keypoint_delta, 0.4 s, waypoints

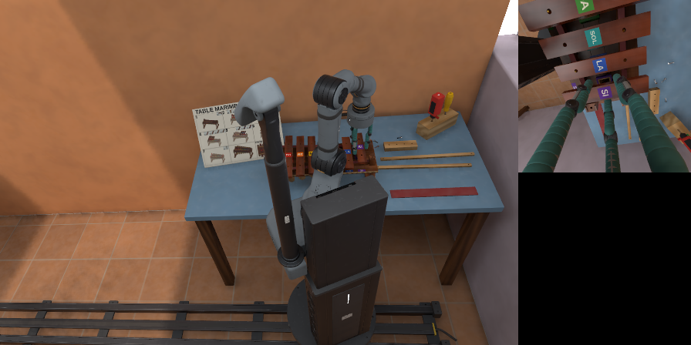R 253 1103 1117, 0 100 0, -44 -1 90, 48. Base. Camera 1329, -11 73 68, 99 15 0

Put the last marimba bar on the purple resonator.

R501520502493500504501500489
